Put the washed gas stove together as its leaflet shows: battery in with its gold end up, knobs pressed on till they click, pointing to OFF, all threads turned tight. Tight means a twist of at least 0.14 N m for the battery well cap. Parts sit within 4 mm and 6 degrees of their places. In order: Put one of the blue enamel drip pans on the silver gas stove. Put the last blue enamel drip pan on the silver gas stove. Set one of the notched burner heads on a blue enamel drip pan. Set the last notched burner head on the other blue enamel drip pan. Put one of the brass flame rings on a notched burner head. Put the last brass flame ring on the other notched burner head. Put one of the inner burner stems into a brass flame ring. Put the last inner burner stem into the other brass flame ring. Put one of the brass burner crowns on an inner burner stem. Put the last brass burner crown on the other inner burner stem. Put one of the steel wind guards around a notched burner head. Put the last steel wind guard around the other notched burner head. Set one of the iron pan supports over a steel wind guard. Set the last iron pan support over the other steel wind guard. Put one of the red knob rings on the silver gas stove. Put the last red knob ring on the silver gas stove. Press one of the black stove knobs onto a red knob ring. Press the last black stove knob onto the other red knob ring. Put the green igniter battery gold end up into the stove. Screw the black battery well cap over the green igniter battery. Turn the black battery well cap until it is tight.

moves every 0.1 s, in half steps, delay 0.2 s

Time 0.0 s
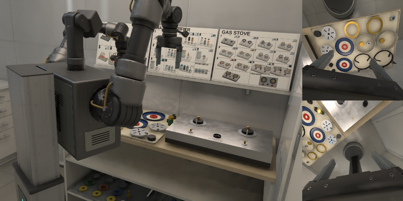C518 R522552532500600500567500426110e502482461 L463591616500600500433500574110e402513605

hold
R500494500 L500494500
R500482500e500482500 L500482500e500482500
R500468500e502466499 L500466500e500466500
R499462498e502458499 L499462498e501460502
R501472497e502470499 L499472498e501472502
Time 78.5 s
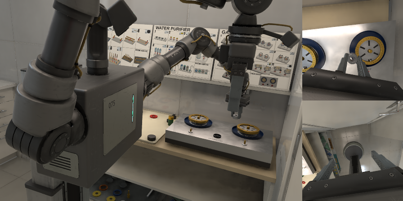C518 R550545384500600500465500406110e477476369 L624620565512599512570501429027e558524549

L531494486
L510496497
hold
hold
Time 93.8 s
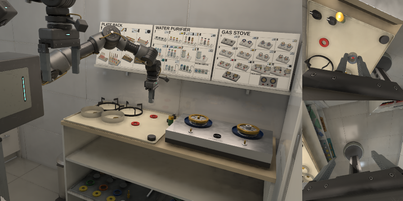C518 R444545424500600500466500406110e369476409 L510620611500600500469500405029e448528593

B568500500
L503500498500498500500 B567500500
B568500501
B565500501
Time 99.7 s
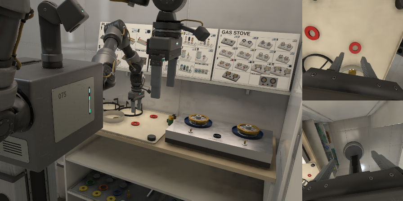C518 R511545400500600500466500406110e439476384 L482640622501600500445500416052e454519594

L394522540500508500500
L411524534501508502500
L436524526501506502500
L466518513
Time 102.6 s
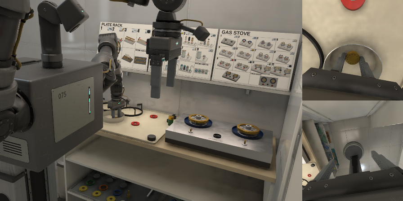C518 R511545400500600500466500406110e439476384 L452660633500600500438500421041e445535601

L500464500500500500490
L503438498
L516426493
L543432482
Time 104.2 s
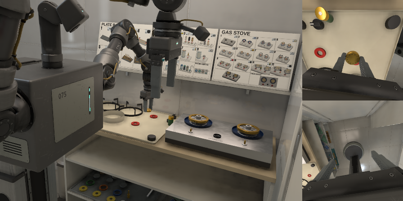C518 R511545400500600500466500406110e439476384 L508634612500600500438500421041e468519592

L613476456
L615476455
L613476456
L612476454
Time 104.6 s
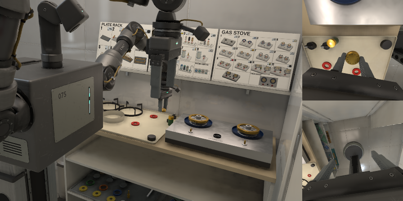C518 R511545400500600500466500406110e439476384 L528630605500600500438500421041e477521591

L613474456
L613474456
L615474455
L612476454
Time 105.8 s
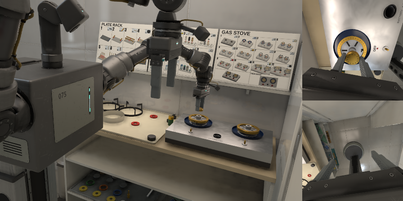C518 R511545400500600500466500406110e439476384 L576620587500600500438500421041e516527568

L502508499
L502522499
L501534502
L501538502
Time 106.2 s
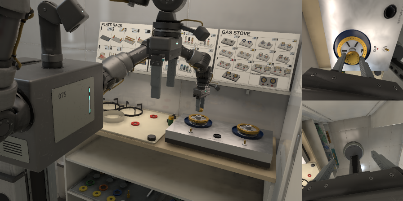C518 R511545400500600500466500406110e439476384 L576621586500600500438500421041e517527568

L500534500
L500526500
L499516498
hold
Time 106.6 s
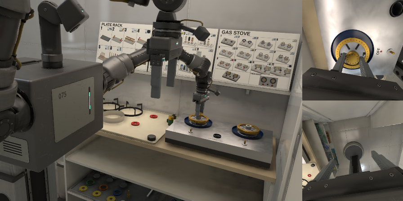C518 R512545400500600500466500406110e439476384 L576628587500600500438500421041e518531569

hold
hold
hold
hold
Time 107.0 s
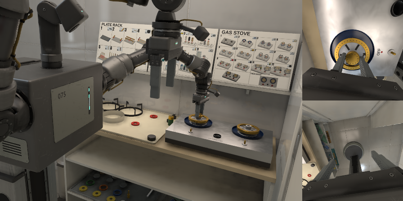C518 R511545399500600500466500406110e439476384 L576629587500600500438500421041e519532569

L500500500
hold
hold
L500500500500500500510
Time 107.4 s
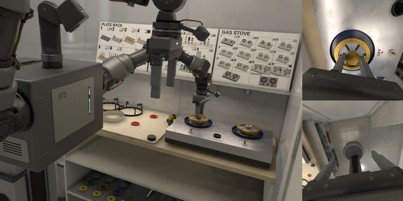C518 R511545400500600500466500406110e439476384 L576630587500600500438500421041e518532569

hold
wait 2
L500496500
L497484499
L493468500
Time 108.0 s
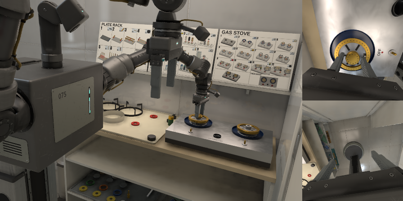C518 R511545400500600500466500406110e439476384 L576630587500600500438500421051e519532569

L470460501501500502500
L446462504503498501500
L415478509
L389496513502496503500e410478568
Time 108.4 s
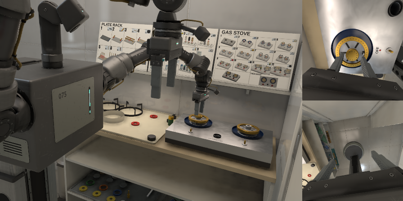C518 R512545400500600500466500406110e439476384 L574625587500600500438500421051e516528570

L375512516
L375516516502496503500
L379518519502496503500
L377518520503496505500
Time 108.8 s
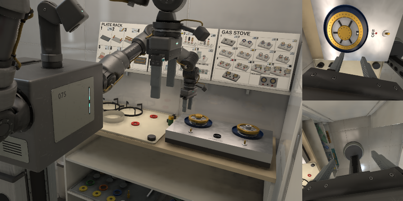C518 R511545400500600500466500406110e439476384 L555623589499600501440501420051e500523581

L377518524
L376518527503496505500
L378518530
L379518532500496504500
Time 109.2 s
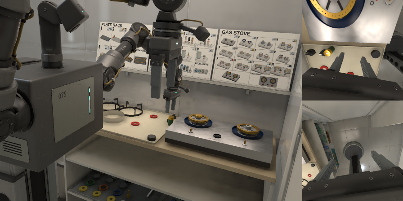C518 R511545400500600500466500406110e439476384 L532627592497600503442501419051e482522590

L382516536500496504500
L381516538502496503500
L383516542502496503500
L386516542502496503500
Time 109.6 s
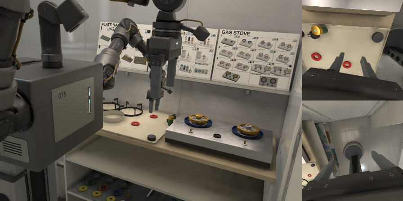C518 R511545400500600500466500406110e439476384 L508630598495600503444500417051e467517592

L385518545503496505500
L385518550
L387518553502496503500
L388516555502496503500
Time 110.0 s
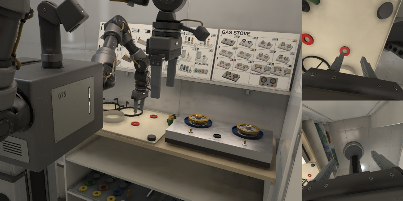C518 R511545400500600500466500406110e439476384 L486634606493600505446500416051e455514591

L389516556502496503500
L392516557502496503500
L394518561502496503500
L394518565502496503500e456522508
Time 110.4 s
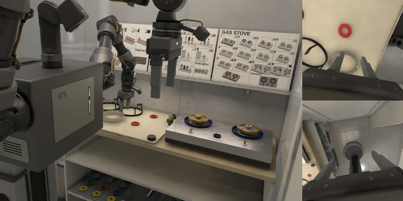C518 R511545400500600500466500406110e439476384 L464637617490599506448500415051e445514591

L396518569502498503500e455528510
L396516569502498503500
L399516572502496503500
L400518574505496504500
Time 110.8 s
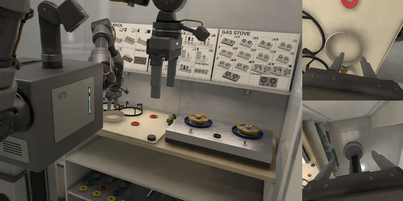C518 R511545400500600500466500406110e439476384 L443641629488599506450500413051e437518593

L407518574
L414518570502498503500
L434518553502496503500
L457520537
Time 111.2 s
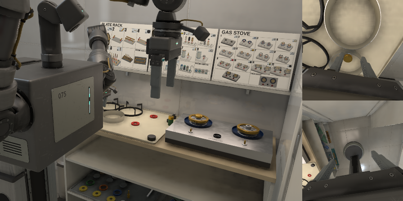C518 R511545400500600500466500406110e439476384 L424645643486599508452500413051e431526596

L481512518
L494504506
hold
hold
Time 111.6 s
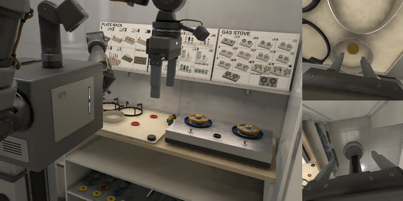C518 R511545400500600500466500406110e439476384 L414648651485599508453500412051e428534598

hold
hold
L500512500
L500524500
L502542499
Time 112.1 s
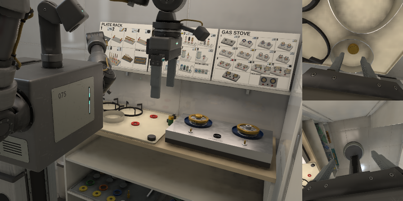C518 R511545400500600500466500406110e439476384 L414648651485598508453500412051e428534598

L501552502e493544511
L500548500e487544510
L500534500e487532505
L499516498
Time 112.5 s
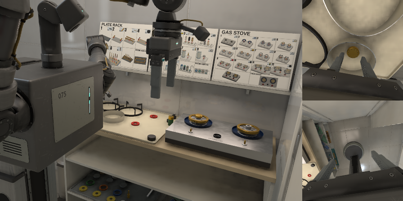C518 R511545400500600500466500406110e439476384 L414655651485598508453500412051e428540600

hold
hold
L502500499500500500480
hold
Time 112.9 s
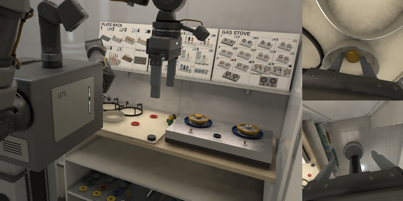C518 R511545400500600500466500406110e439475384 L414660651485598508453500412051e426544600

hold
L500500500
L500496500500500500490
L500482500500500500490
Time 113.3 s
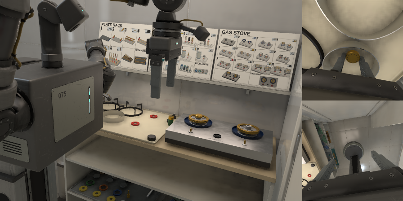C518 R511545400500600500466500406110e439475384 L414660651485598508453500412042e426544600

L500464500
L505440497500502500500
L515424491500504500500
L543432479500510500500
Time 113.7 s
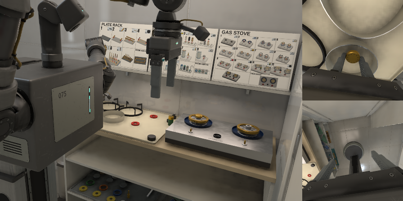C518 R511545400500600500466500406110e439475384 L414656651485598508453500412042e426541600

L574454468500516500500
L598474458499520498500e538452486
L610480453497522499500e542458489
L613480451500522500500e545462490
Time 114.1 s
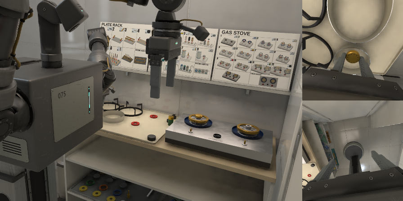C518 R511545399500600500466500406110e439475384 L424644646485598510446501416042e431529597

L612480450500524500500e550466491
L614482449500524500500e549470489
L614480449499524498500
L615482450500524500500
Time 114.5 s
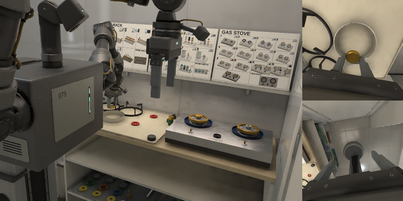C518 R511545400500600500466500406110e439475384 L446640637487598512434500425042e440521595

L615482450500524500500
L615482450500524500500
L615480450499524498500
L613480451499524498500e550496494
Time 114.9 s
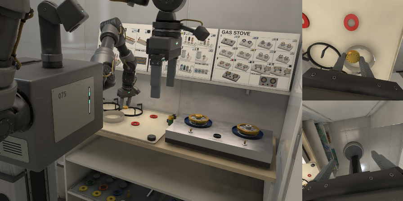C518 R511545400500600500466500406110e439476384 L469637628489598514423500437042e450516593

L614480449498524501500e551500495
L614482449500524500500
L615482450500522500500
L613482451500522500500
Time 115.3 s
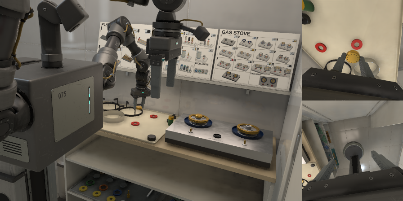C518 R511545400500600500466500406110e439475384 L491633619491598515413500450042e461515591

L615480450500524500500
L614480449500524500500
L615480448499524498500
L615482450499524498500
